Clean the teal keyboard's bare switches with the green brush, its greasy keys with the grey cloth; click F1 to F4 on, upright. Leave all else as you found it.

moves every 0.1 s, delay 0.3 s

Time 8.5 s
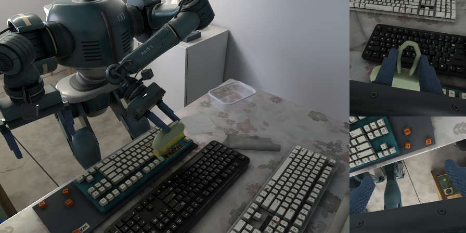C536 R427606363500600501425500434110e354568370 L500618394575549455442516420032e516556451

hold
hold
L501501501498501501500
L502502501496501502500e503498503
L502502501496502502500
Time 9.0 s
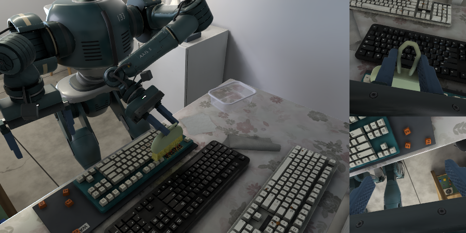C536 R427606363500600501425500434110e354568370 L500618393575548455442514420032e516557451

L502502500496502502500
L502504501
L503506503
L504504505
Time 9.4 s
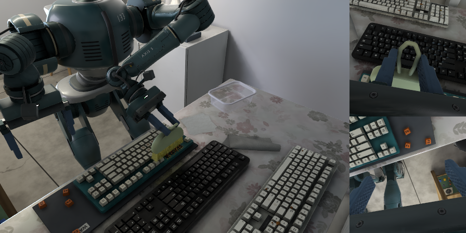C536 R426606363500600501425500434110e354568370 L501619393572547450440508421032e518556453

L506502507
L508501508
L508500507
L503498503
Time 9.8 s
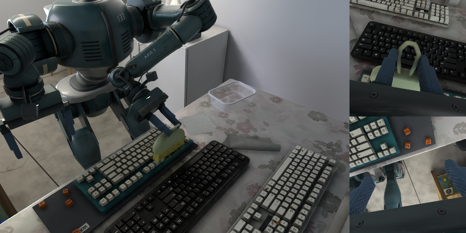C536 R426606363500600501425500434110e354568370 L503620395572547449440507421032e520557454

L497495497
L491496491
L489498488
L493502493
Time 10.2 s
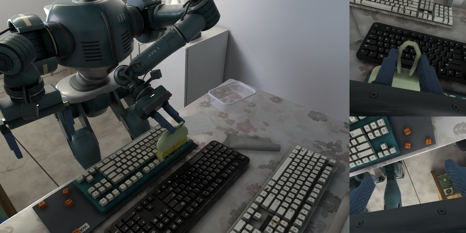C536 R427606363500600501425500434110e354568370 L504620397572547450440507421032e522556455

L500504500e497501498
L505504505e502498502
L507502507
L508501509
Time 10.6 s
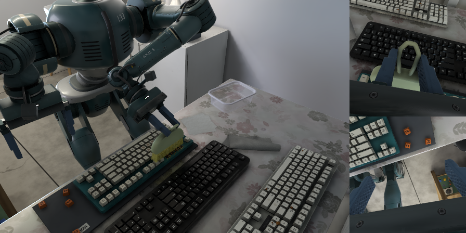C536 R427606363500600501425500434110e354568370 L501620394572547450440507420032e519557453

L507500508
L502498503
L497495496
L492496490
